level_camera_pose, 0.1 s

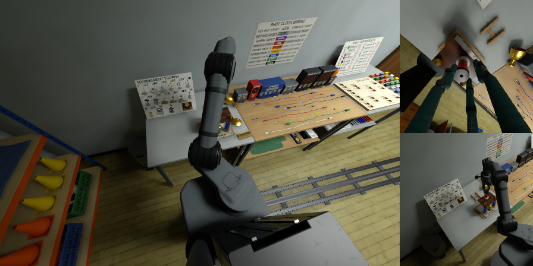R 116 577 639, 0 100 0, -26 0 97, 48. Base. Head -17 56. Camera 1614, 0 83 56, 100 0 0
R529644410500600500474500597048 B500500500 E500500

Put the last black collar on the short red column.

R529645410500600501474499597047
